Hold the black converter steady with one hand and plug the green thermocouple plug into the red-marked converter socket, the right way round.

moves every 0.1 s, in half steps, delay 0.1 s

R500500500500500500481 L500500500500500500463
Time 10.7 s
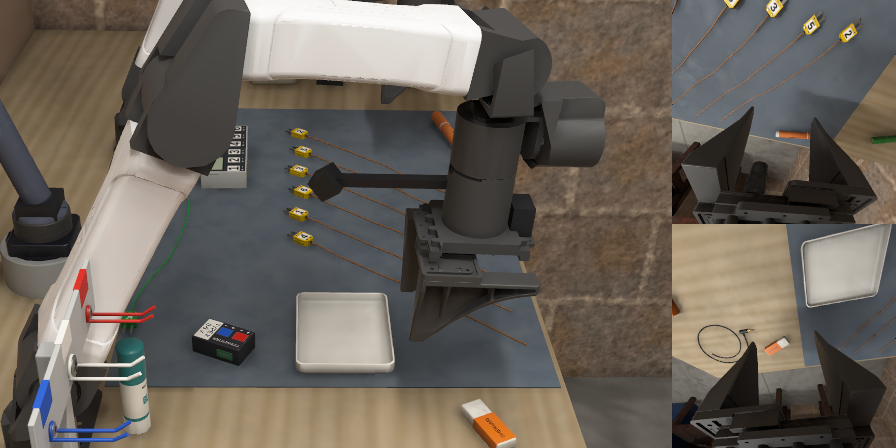C532 R521640436499600501499499600075 L521642564499600499499501600075

R497500501500496500500 L496500492499504497500
R495500503500490500500 L489500477496510494500
R489500501498480499500 L472502457492518491500
R485500501498468499500 L456500435489526488500
R483498501499462497500 L448500422488532485500
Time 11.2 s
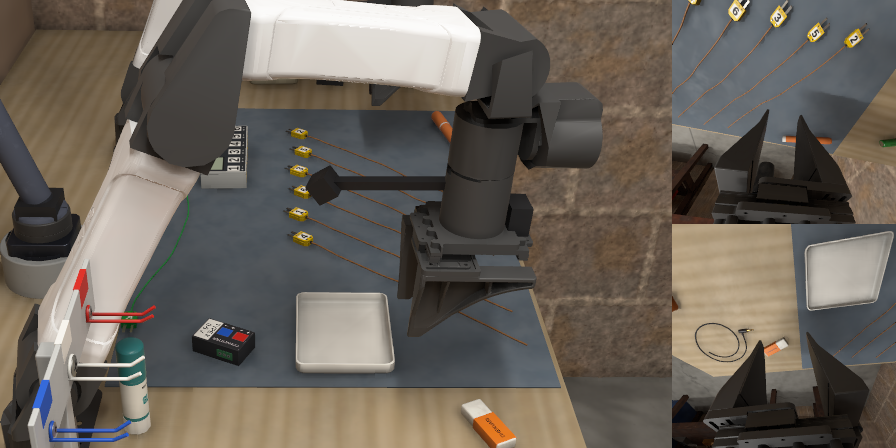C532 R519641436498600500487499599056 L517643557501600495509505599038

R485496499497460495500 L445500417487534483500
R485494499497458495500 L445502417487536483500
R485494499497458495500 L445504419486536485500
R485494499497458495500 L443504418485536487500
R485496499497458495500 L439502417485536487500
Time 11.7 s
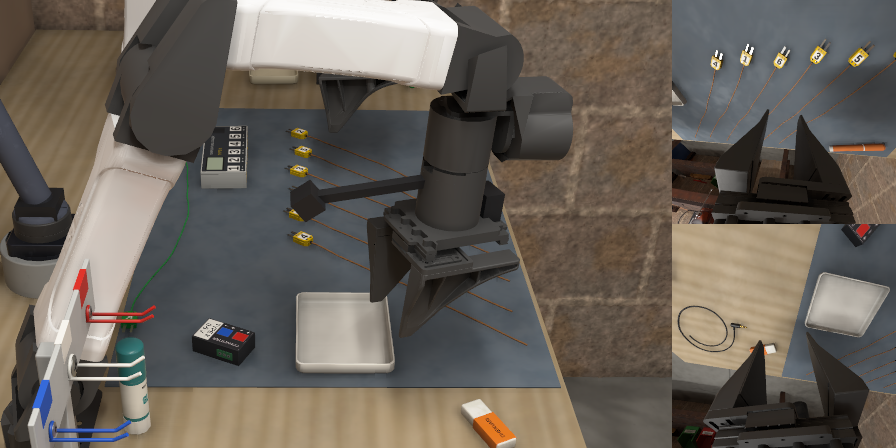C532 R515641436498600499455500589056 L504645537510598483538512592038

R485496499497458495500 L437502416486536485500
R485498495497458495500 L439504417486534485500
R485498495497458495500 L438506412485534487500
R484498497499458497500 L437506412485534487500
R484496499499458497500 L435506411485534487500
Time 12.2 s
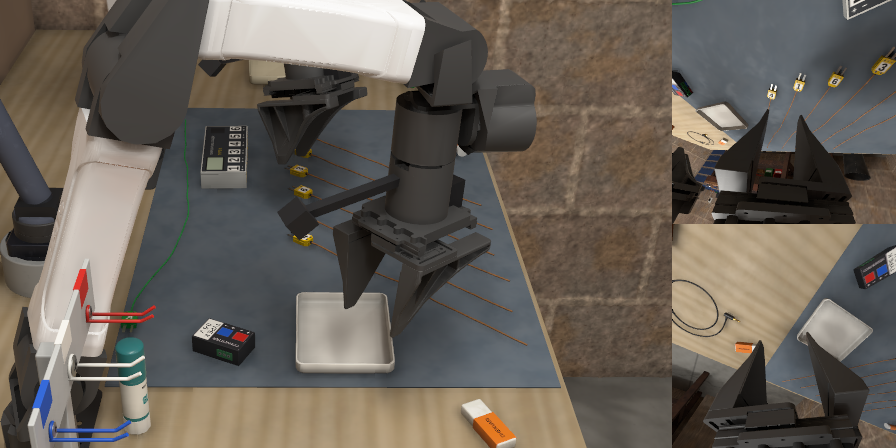C532 R511642436498600497428501569056 L490646516515594469565514575038

R484498499497458495500 L437508416485534487500
R484498499497458495500 L439510417488534485500
R486498498497458495500 L437514418490532486500
R488498498497458495500 L439514417490532486500
R485498499499458496500 L440514419490532486500
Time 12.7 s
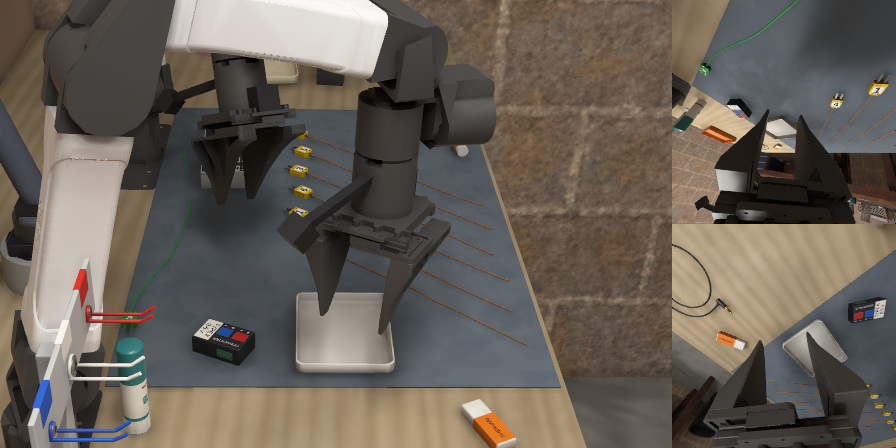C532 R507642436500600495409502541056 L475648495514588455585512551038

R485498499499458496500 L441514417490534486500
R488498498497458495500 L438510414490534486500
R487500500497458497500 L437512416490534486500
R485500499497458497500 L440516421490534486500
R485498499499458496500 L443520431488530485500
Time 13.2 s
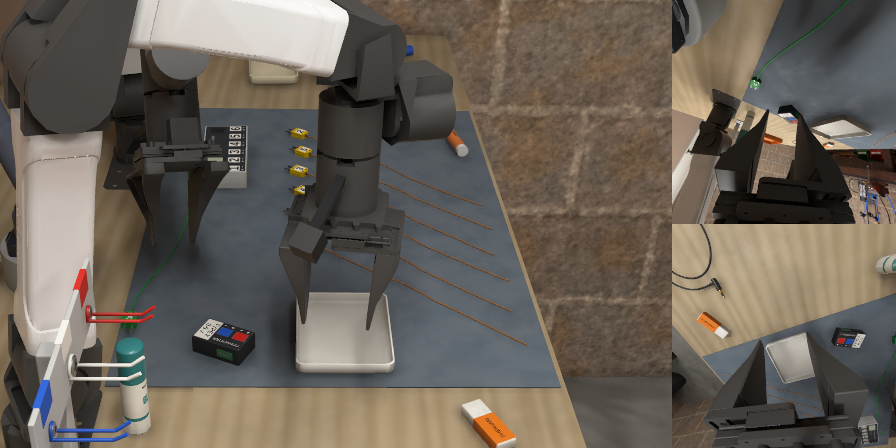C532 R502643436501600494400502508056 L459651476508583444597506523038

R485498499499458496500 L442526439490528486500
R485498499499458496500 L447530455491524489500
R485498499497458497500 L462532475496516492500
R490498499497468497500 L478526489500510494500
R496498499499482496500 L491520497
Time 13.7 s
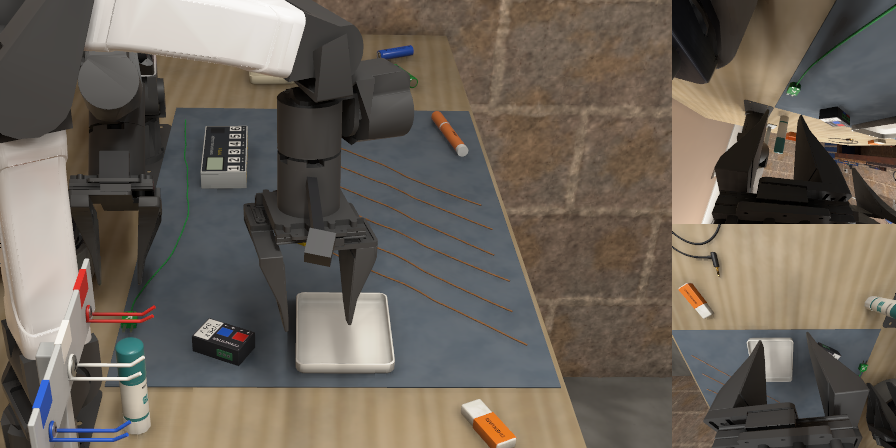C532 R498643436503600494403502476056 L449655466504577437600501506038

hold
hold
L499512502
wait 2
R497498501499492497500 L504518501503502499500
R492498499501484498500 L508526503503506499500
R490498499499474497500 L511536506501508496500
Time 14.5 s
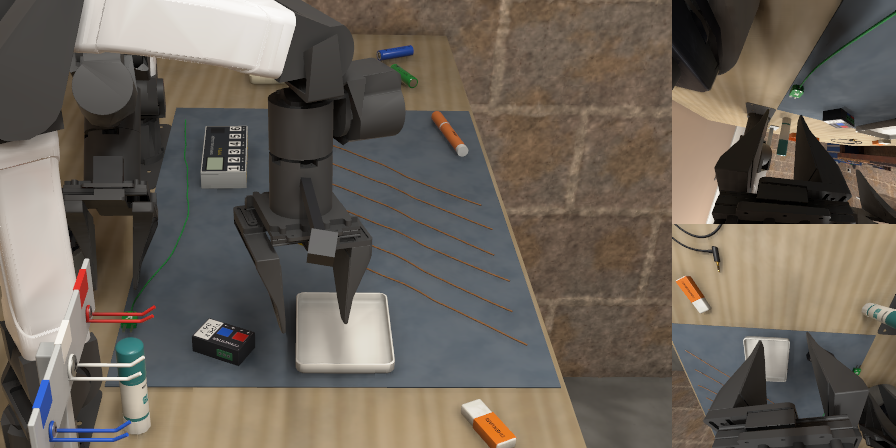C532 R498643436503600495404502472056 L449656465503578437600500505038

R490500499499466497500 L516544509501508496500
R489502501499462497500 L516544509
R487502500499462497500 L511538506503504499500
R487502500499462496500 L505530504
R489502501497464495500 L501526503
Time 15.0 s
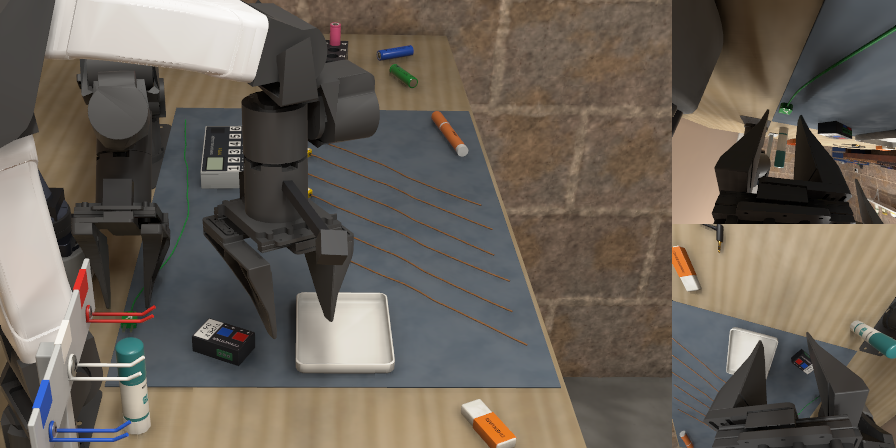C532 R494643436504600495415501447056 L451663466503578437600497501038

R494502500497474495500
R500500500
hold
hold
R498500499501490498500 L501516504
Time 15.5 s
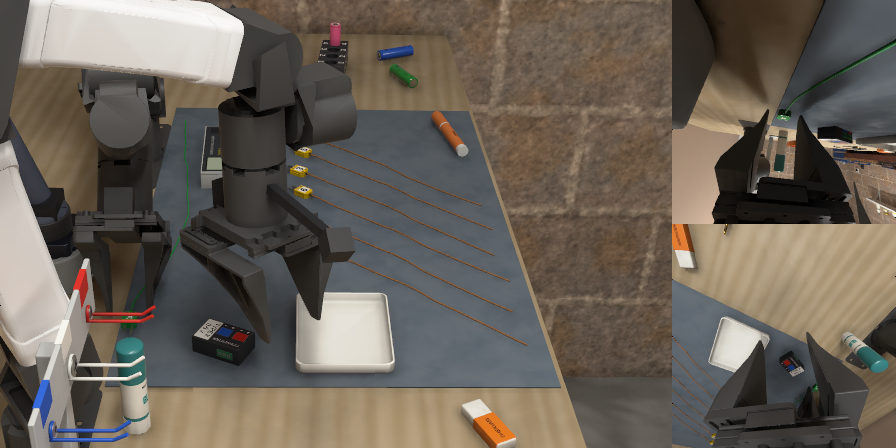C532 R493644436506600495423501436056 L451665466503578437600497501038

R492502499500480500500 L501518504501502503462
R485504499498470499500
R484502499498462499500 L499516504
R481502500498456499500
R482500498498458499500
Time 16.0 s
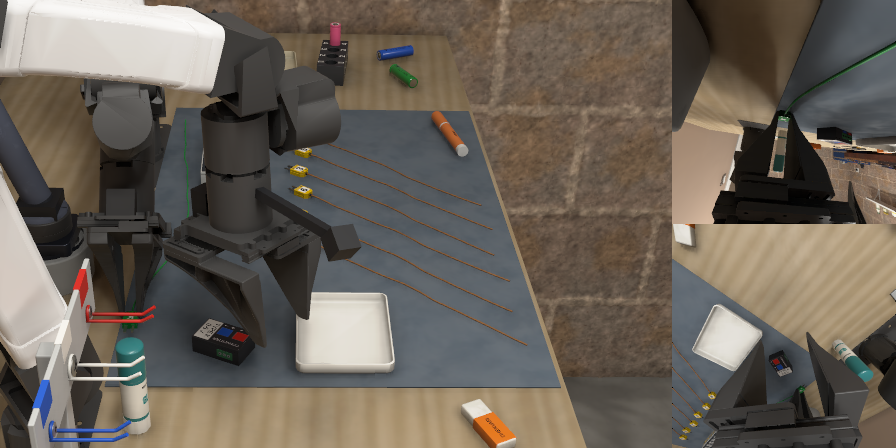C532 R490644436507600496441500419056 L451665466502577436600497501015

R482502498498464499500
R484502497498472499500
R489504496497482501500
hold
R493502496
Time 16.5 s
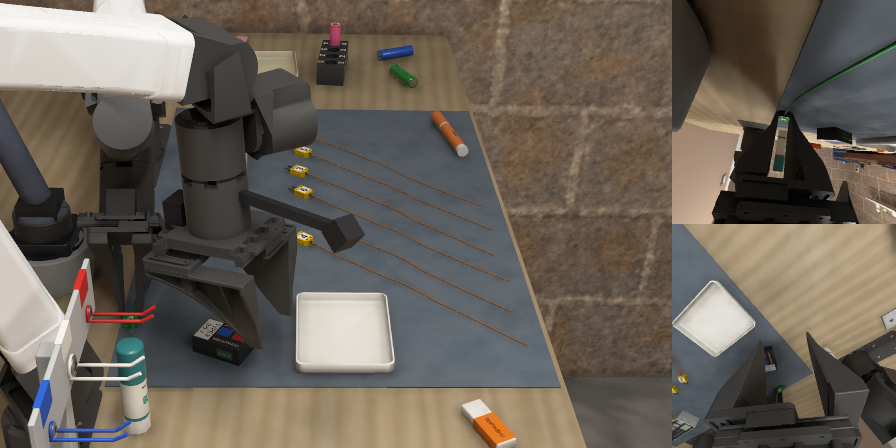C532 R488644436508600497457501410056 L452665466502577436600497501015

hold
R495502496 L499512504
R497500497 L504494501500500500500
R499500497500500500500 L509474497
R500500500 L520458498498502499500
L534446501496506499500
L552446509494510500500
L568454516494512500500
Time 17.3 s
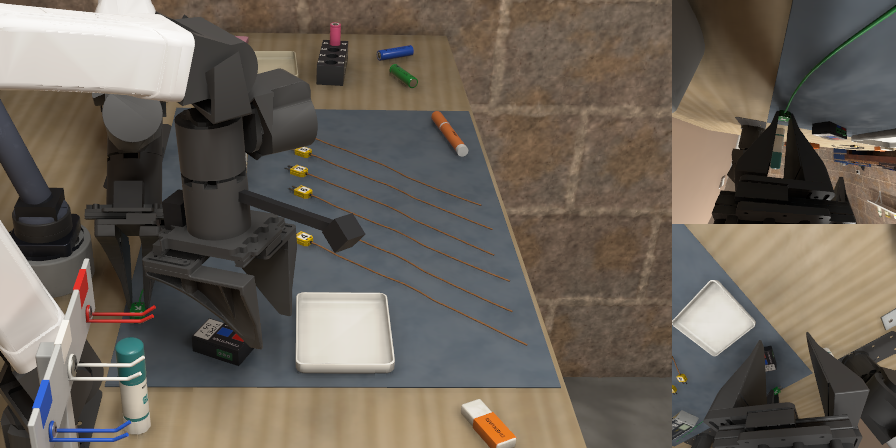C532 R488644436508600497457501410056 L456661468501578438600497499015

L578470524496514501500
R497500501500500500497 L577482528498514499500
R493504508499500496500 L578486530498514499500
R485510518497500491500 L580488533497514501500
R472520535494502485500 L578490532499514502500
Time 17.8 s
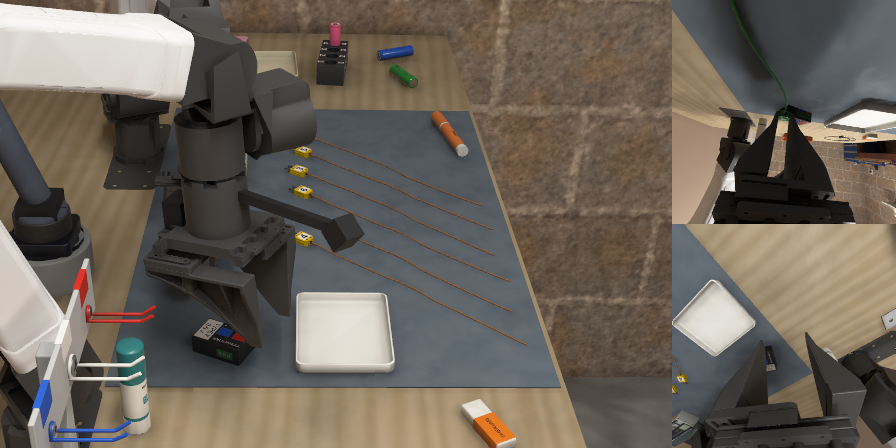C532 R487644437509599496457501410053 L475656475495577437599497488015

R461526548492504480500 L570496531501514503500
R455528559489502475500 L553500524501512503500
R455528561488502473500 L535500516
R456528563490504473500 L518500508499504502500
R458526562492504474500
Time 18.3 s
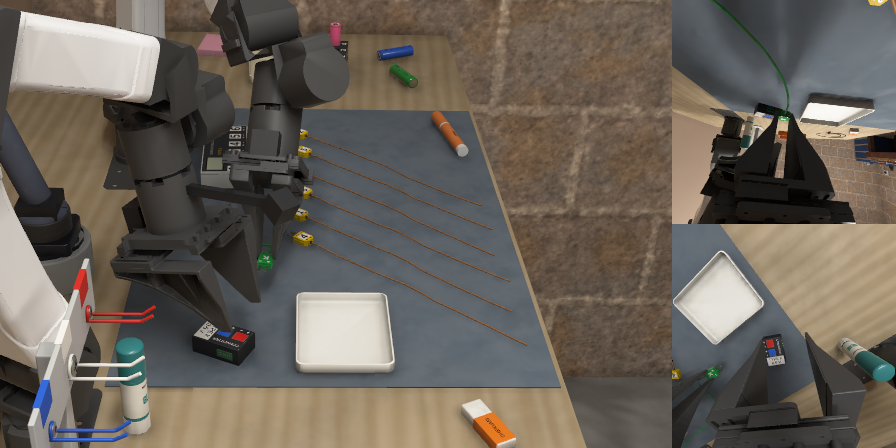C532 R477650451526596490456502410053 L488655481490578438598497480015

R467518548494502479500
R479510539497500484500
R491502527
R498500518
hold
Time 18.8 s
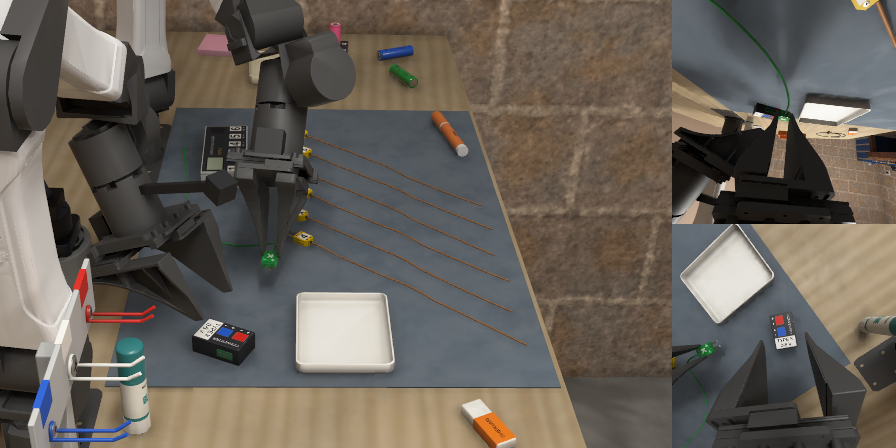C532 R471654458537592484455502411053 L488655481489577438598497479015

hold
hold
R502512507501500496500
R499526504501502498500
R498540499499502497500
R497548497
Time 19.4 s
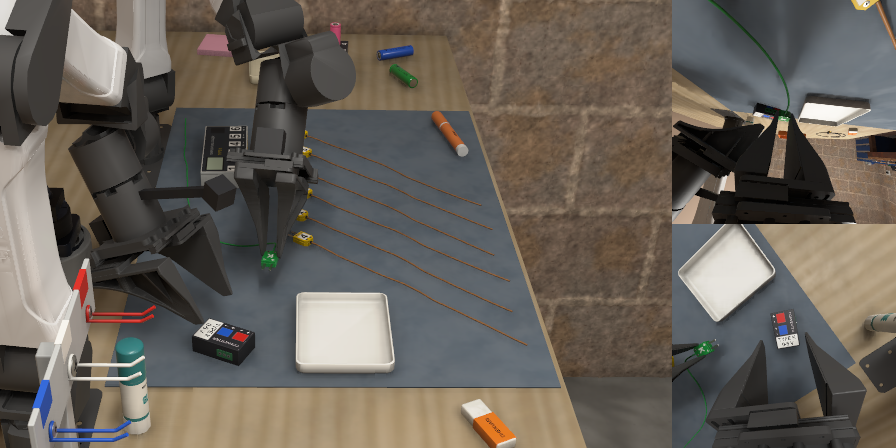C532 R470658459537592484455503411053 L488655481489577438598497479015

R499548496
R501540496
R501530498
R501522498
R501514498
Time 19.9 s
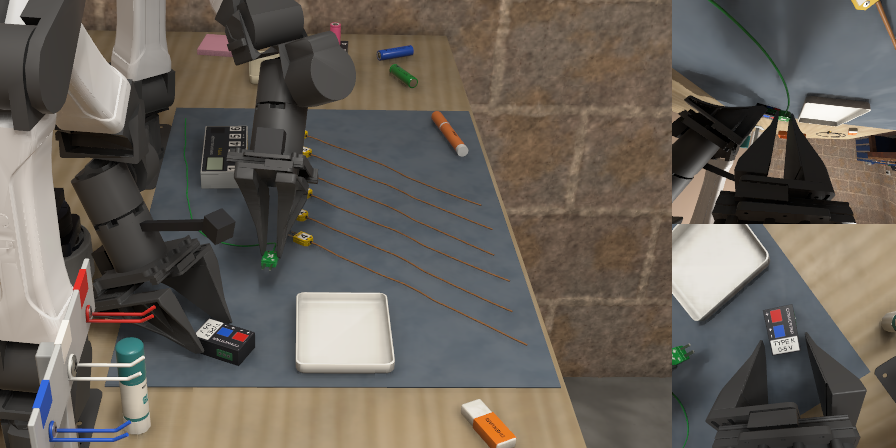C532 R470666459537592484455502411053 L488655481489577438598497479015

hold
hold
R501504498499500496460
R501504498499500496460
R501504496499500497460
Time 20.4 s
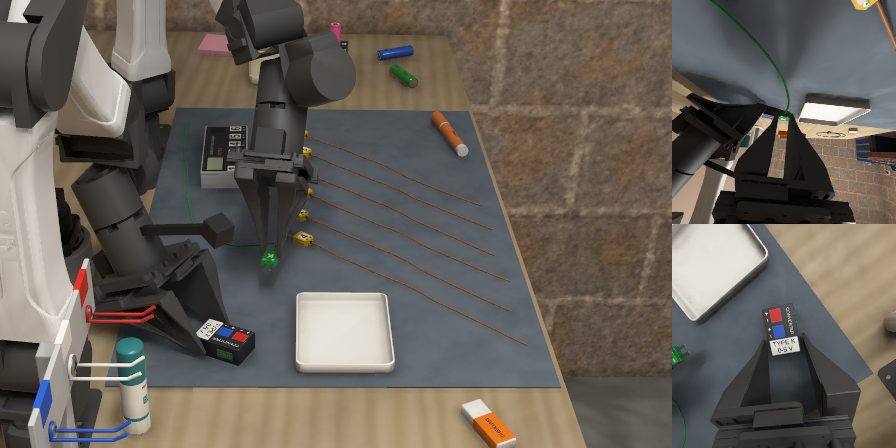C532 R470666459538591484455503411035 L488655481489577438598497480015

R503504499501500498490
R503506499501500498490
R501504498501500498490
R501504498
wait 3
R501494503
R501484504503498499500 L499500497500500500500
R500474506503494499500 L496500492
R502468507504486499500 L496500486
R501466504503478499500 L489500477498500499500
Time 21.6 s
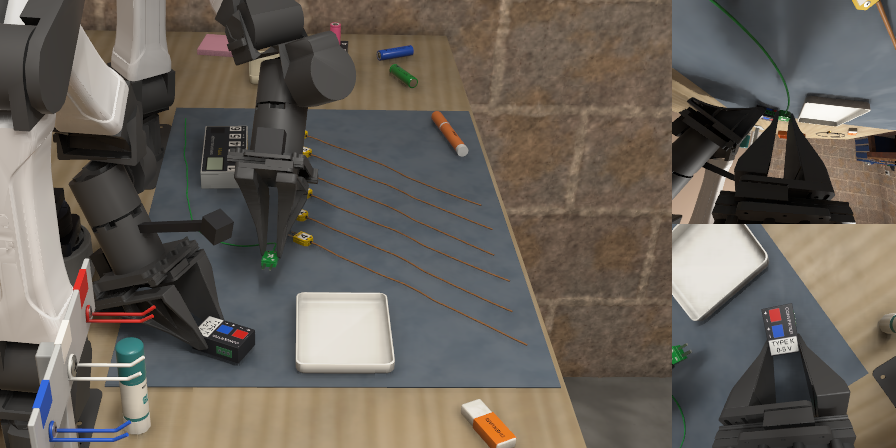C532 R470664459538591485458502409034 L488655481489577438598497480015

R501468496501470498500 L484500472
R502474488498468499500 L486500472498500499500
R502478486496468499500 L490502478
R501482490496474499500 L497502484
R501486490497482497500
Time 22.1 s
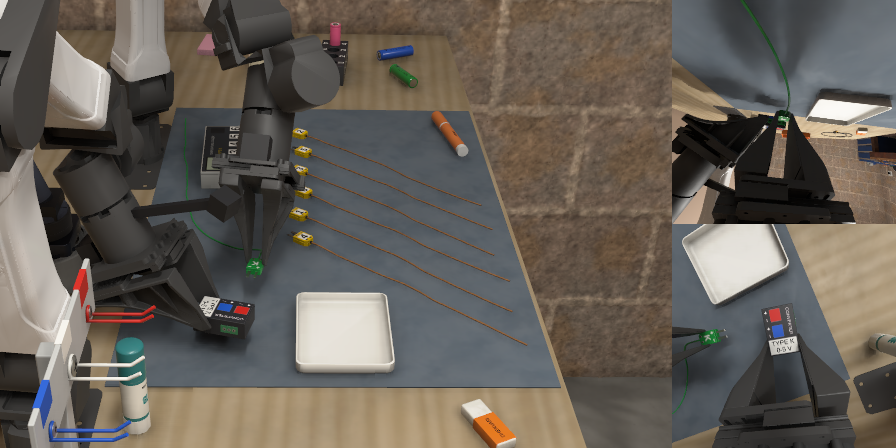C532 R470658459539592495479504402034 L484655477488577437598498479015

R503492492497490497500
R503496492
hold
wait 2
L503500484500500500500
L502500473
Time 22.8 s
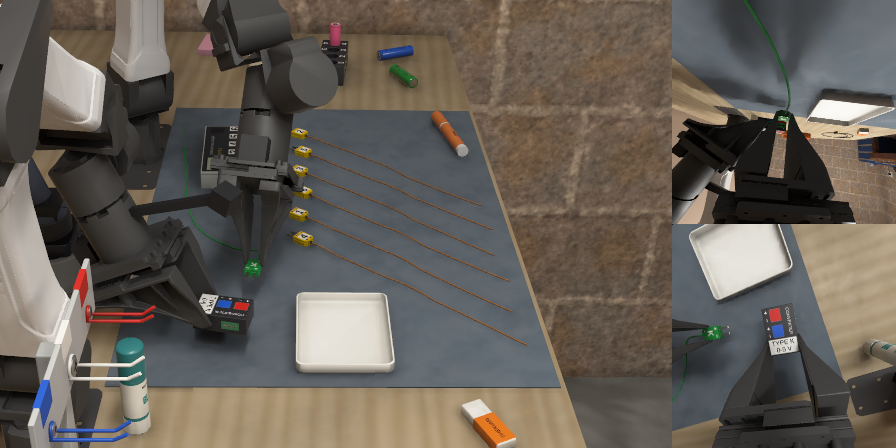C532 R470657459540592496482504402034 L484655476488577437598498479015

L501502460
L500504449
L499504451500498500500
L502504463500498500500
L503502478
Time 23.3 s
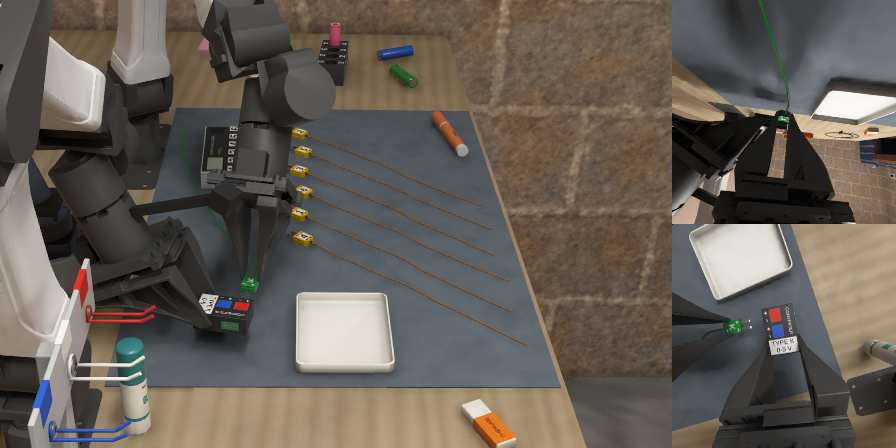C532 R470657459540592496482504402034 L483656468487577437598499479015

L504502487500500500500
hold
hold
hold
L502498486499498497500
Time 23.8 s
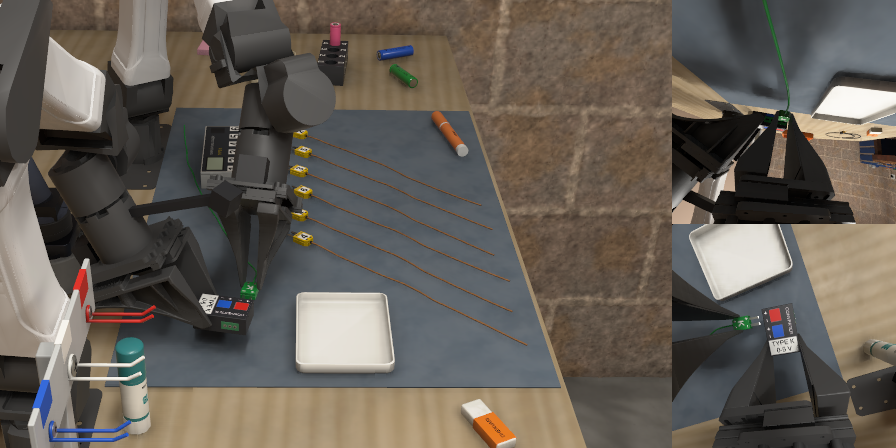C532 R470657459540592496482504402034 L483656467487577437598499479015

L503494478496498494500
L502494473494498492500
L504494474494498492500
L503496478
hold
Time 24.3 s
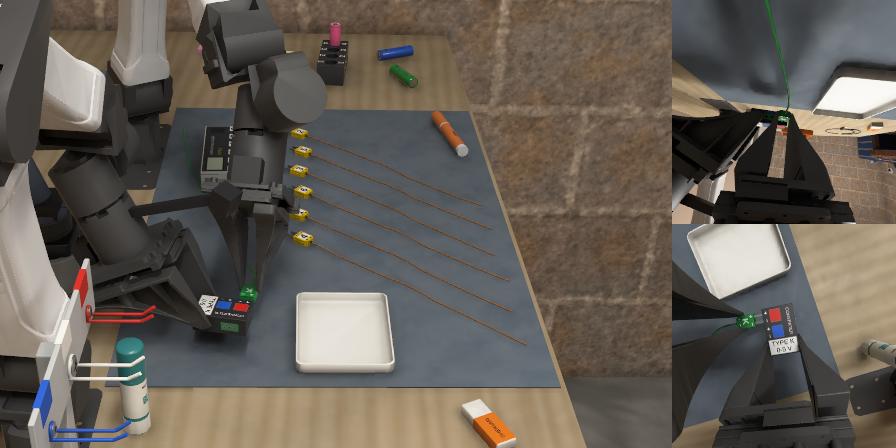C532 R470657458540592495483503402034 L483655464490576436598496480015

hold
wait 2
L503496484497500495500
L501498484497498495500
L501498484497498495500
L501498484497500495500
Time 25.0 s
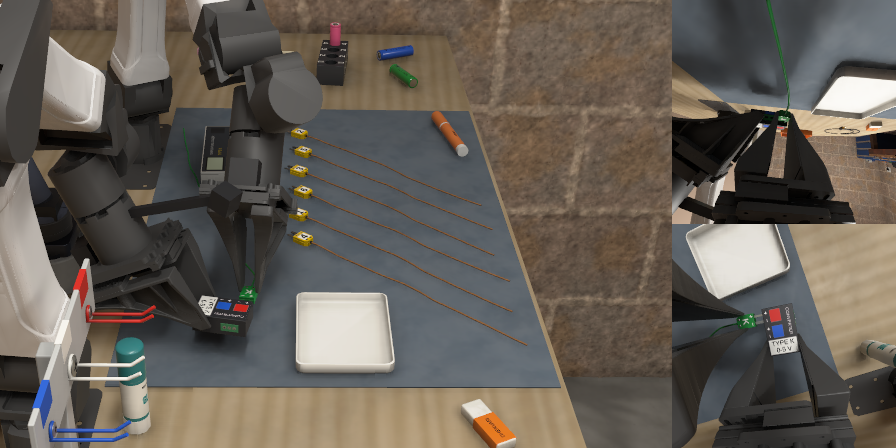C532 R470657458540592495483502402034 L483655464492577437598494481015

hold
L501498485497500497500
hold
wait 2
L502496482
L501494479495502496500
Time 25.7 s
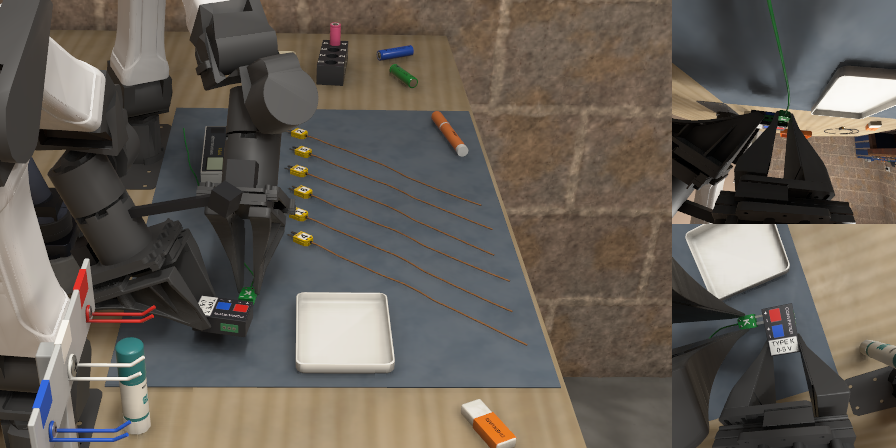C532 R470657458540592495483502402034 L483655464493577437598493481015

L502492475493502496500
L501492473491502495500
hold
L502492475
L502492475
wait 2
R504492525509496497500 L502484467484506505500
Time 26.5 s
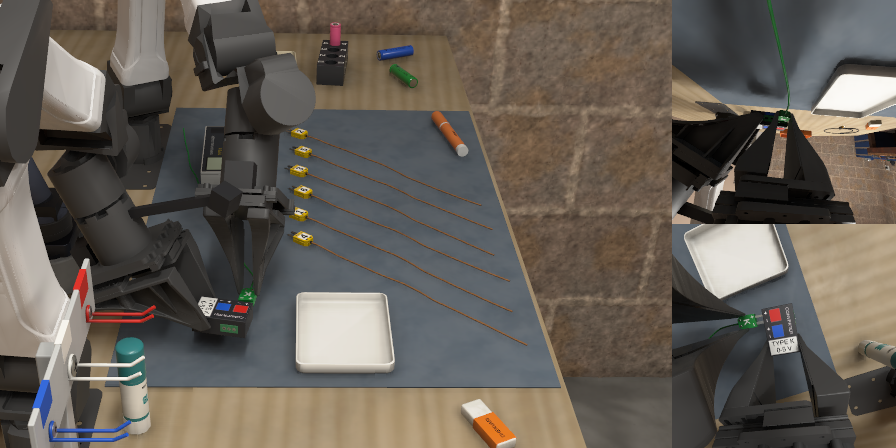C532 R470657458540592495483502402034 L483655463494578437598492481015

R508488547518494496500 L500476456477512513500
R506484570527490494500 L494462437469516511500
R507476595536486493500 L491446419462518500500
R507468620547484492500 L488426401454520493500
R505458643558480490500 L482406382444524492500
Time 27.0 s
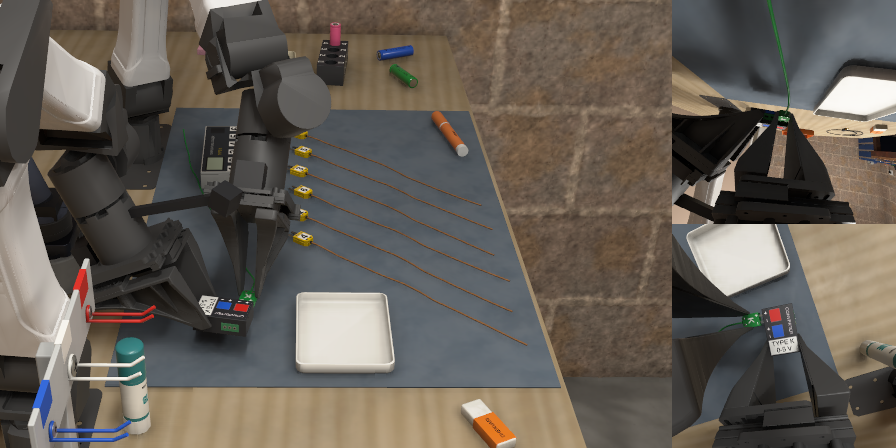C532 R470657459541591496483503401034 L483655462487574434598498480015

R504448666567476488500 L476386362434530489500
R503436688578474486500 L470366343424534488500
R501422707587470485500 L464350330416538485500
R500410721594470485500 L459340324413540484500
R500408721594468485500 L459338326413542484500
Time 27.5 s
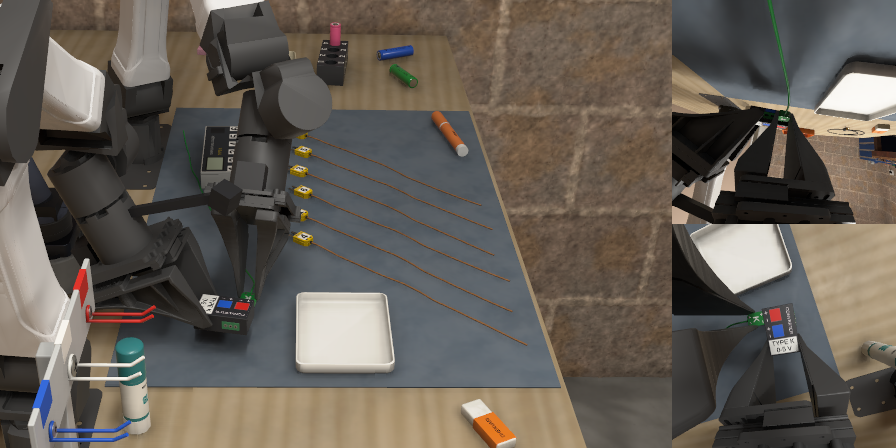C532 R471656460543590497484505401034 L483655460487573433598499479015

hold
hold
R495430692579474490500 L468368348425534484500
R493450660563478494500 L475396372439526486500
R495466623549482497500 L483422398455520489500
R497476585534488499500 L493448426468514494500
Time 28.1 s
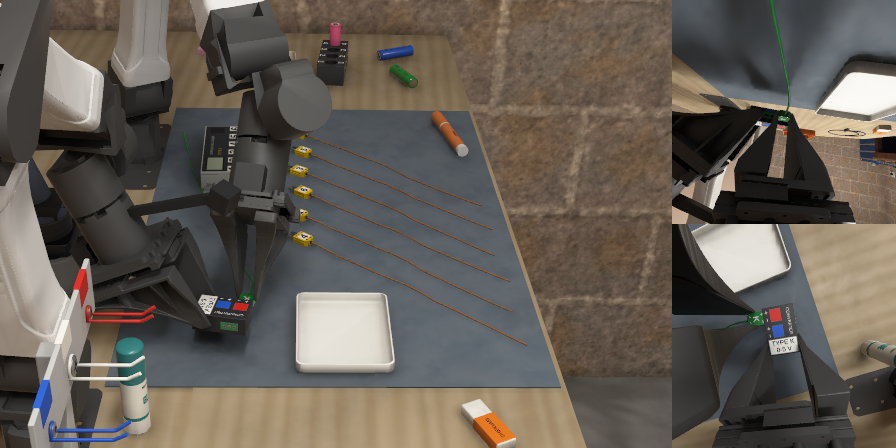C532 R470656459542591496483503401034 L482655460487575435598499479015

R497484547519494500500 L498472455482506496500
R496492511504498501500 L504494487496500499500
R497500478491504503500 L508510509506496500500
R497506453480508504500 L510524527514494502500
R496508448478508503500 L508526528516494503500
R499506453 L504524525
R501504473487504502500 L503514509508498503500
R501502490494500500500 L501504496500500500500
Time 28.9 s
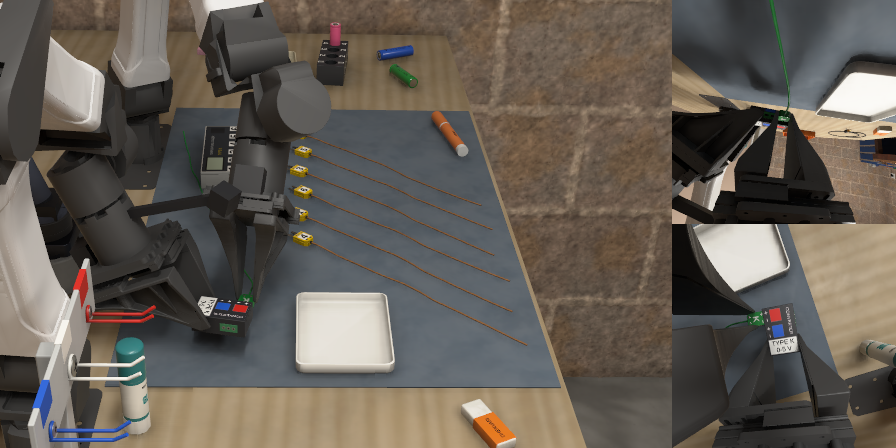C532 R469658458540592494483501402034 L483656461487576436598500479015

R500502494496500501500 L503502492498500499500
R498502493
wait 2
R501500498498500499500 L503502497498500499510
R502500501500500500500 L505500497
R502500501
L503500499
L502492507
L503480518
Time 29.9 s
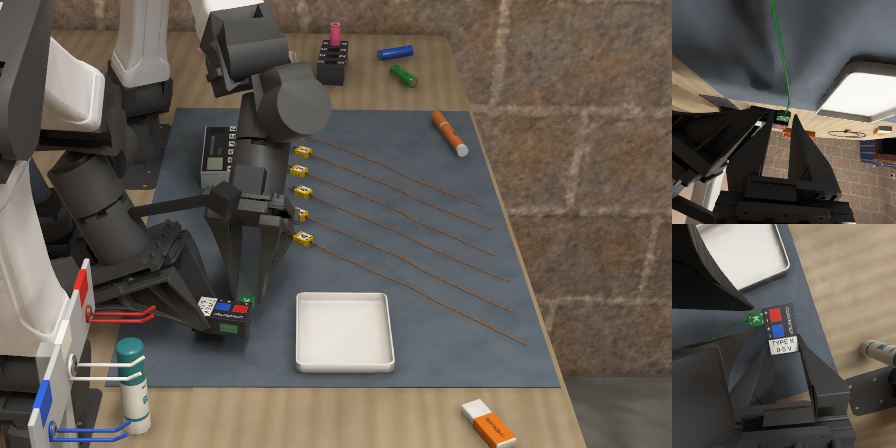C532 R470658458540592494482501402034 L483656461487576436598500480025

L504458531
R502502501 L508438540
R500514500 L514428553496502499500
R500530500498500499500 L520424561
R501542498499500497500 L528420568
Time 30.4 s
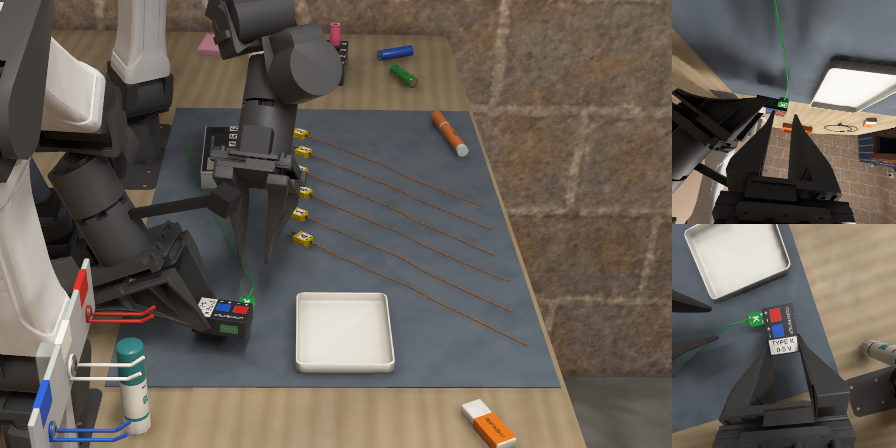C532 R469660458540592495483502402034 L486645472487576437598500480025

R501542498 L532420568
R501532498 L528434556
R502520501 L519450538
R503512499 L508466520
L504476508
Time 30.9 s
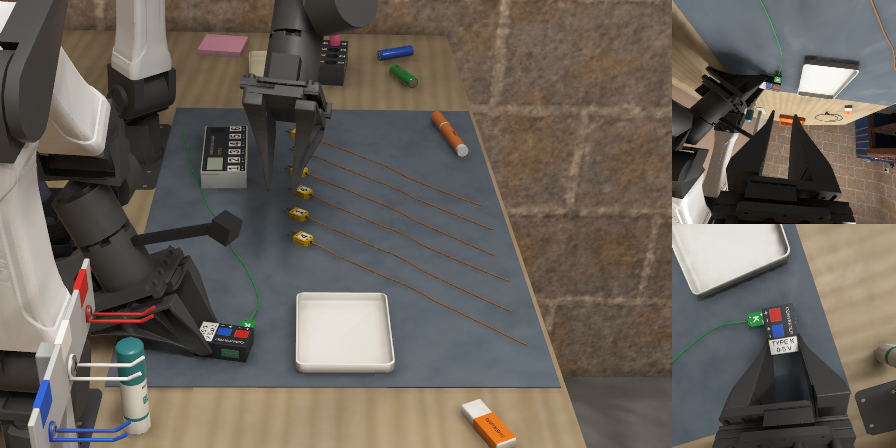C532 R470666458540591494482502402034 L491635484487576437598500479025

hold
hold
R502502501500500500517
R502500501
R501500503
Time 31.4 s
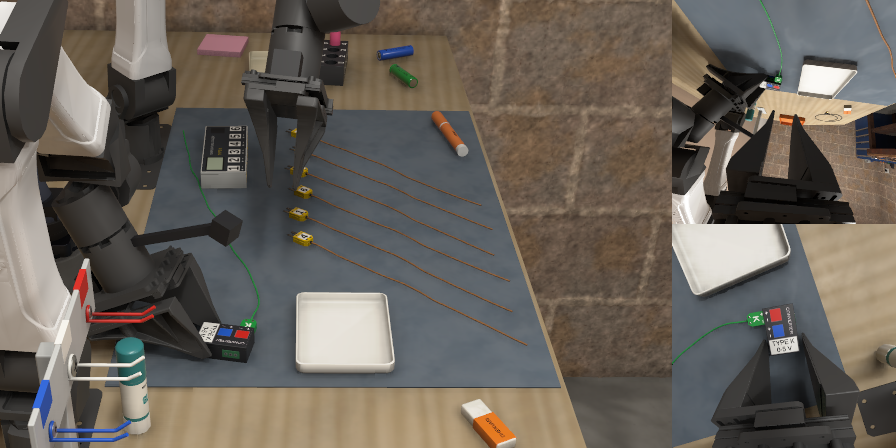C532 R470666458540591494482501402051 L491635484486576437598500479025

R501498504
R501488504
R500476506503500499500
R502456507
R509438505
R517424506
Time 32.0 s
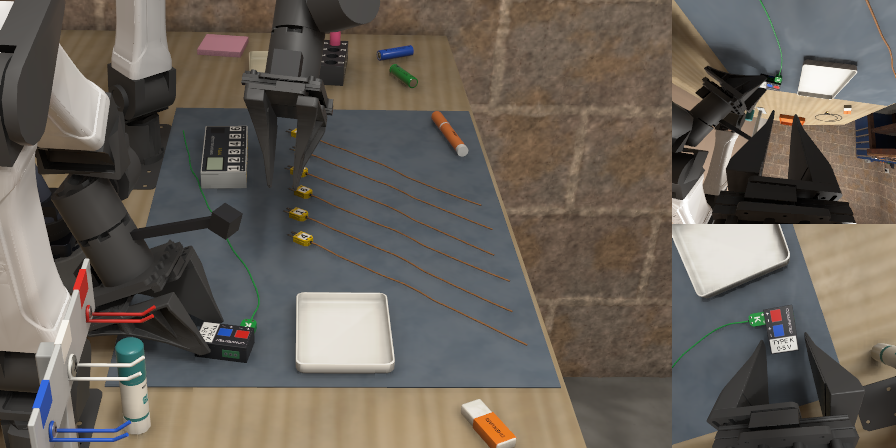C532 R470661458541591494482501402051 L491635484486576437598500479025

R527420502
R527432501
R519448500501498498500
R511468499
hold
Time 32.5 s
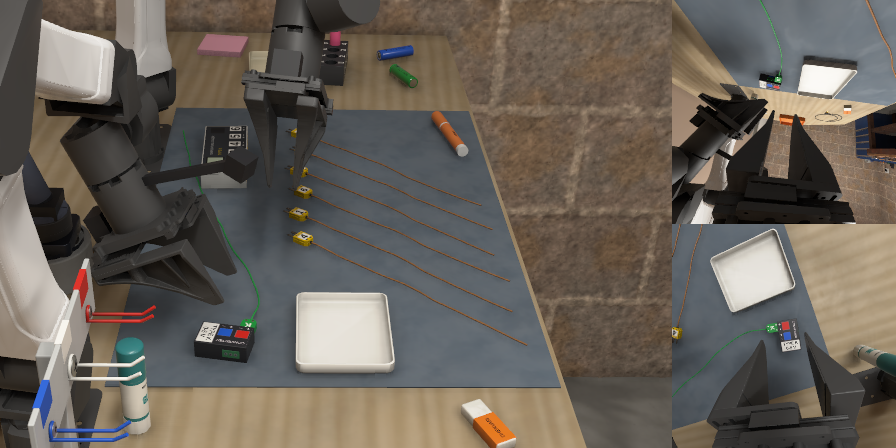C532 R474647458541591495483502402051 L491635484487576437598500479025

hold
hold
hold
hold
hold
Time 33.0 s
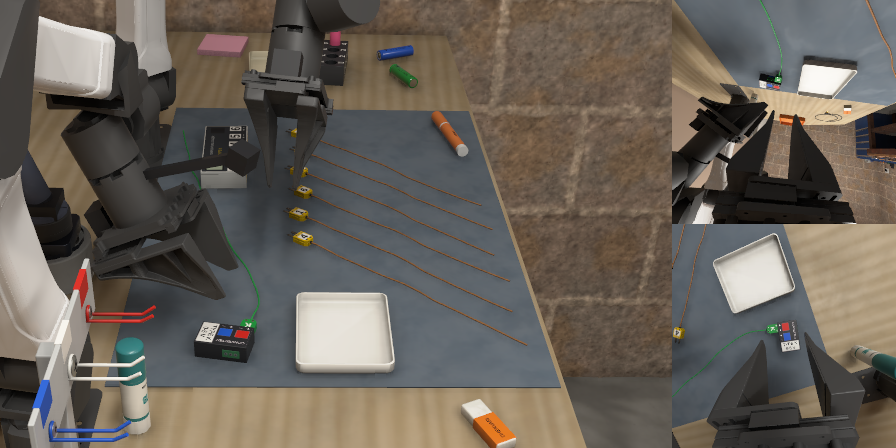C532 R475647458541591495483502402051 L491635484487576437598500479025

hold
hold
hold
hold
hold
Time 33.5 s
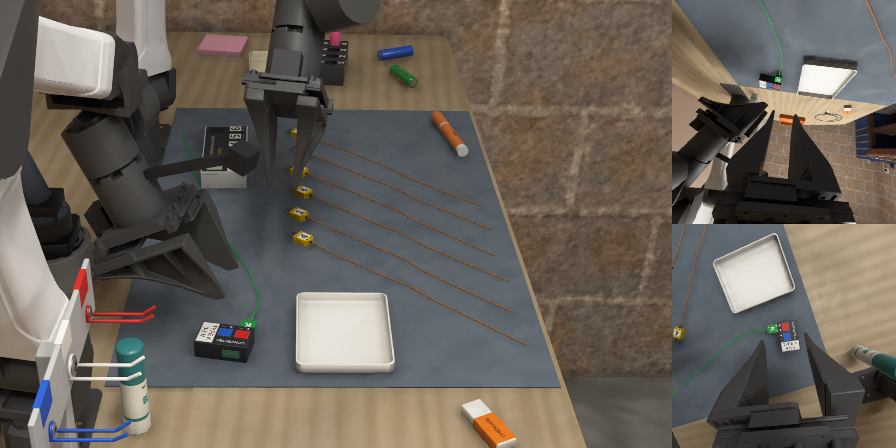C532 R475647458541591495483502402051 L491635484487576437598500479025

done
